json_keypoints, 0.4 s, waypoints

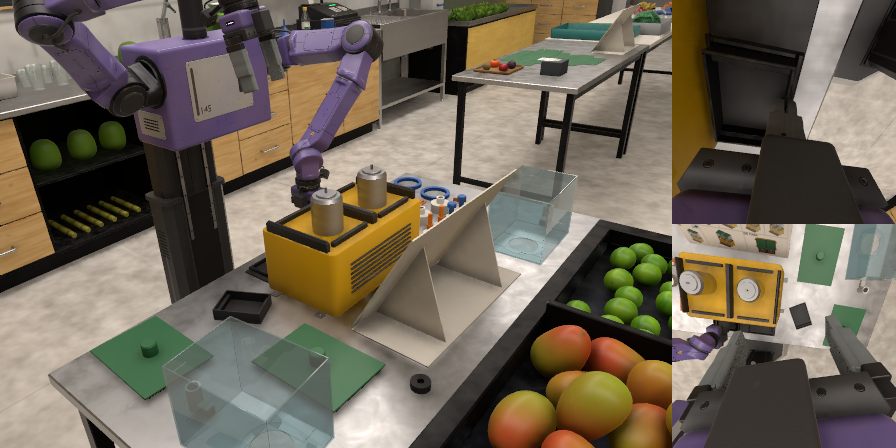R 494 -188 512, 23 8 -97, 30 -95 0, 94. L 311 103 25, 0 0 -100, -100 0 0, 2. Base. Camera 1255 -886 718, -58 68 -45, 77 64 -4
{"right": {"points": [466.1, -197.4, 627.9, 477.4, -133.9, 511.8, 511.3, -242.7, 511.5]}, "left": {"points": [311.0, 102.9, 145.3, 299.9, 103.2, 25.3, 321.9, 103.2, 25.3]}, "base": [0.0, 0.0, 0.000]}

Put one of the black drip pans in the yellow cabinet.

{"right": {"points": [466.1, -197.5, 627.8, 483.4, -153.0, 511.6, 505.4, -223.7, 511.4]}, "left": {"points": [311.0, 102.8, 144.1, 281.0, 103.4, 24.1, 341.0, 102.9, 24.1]}}
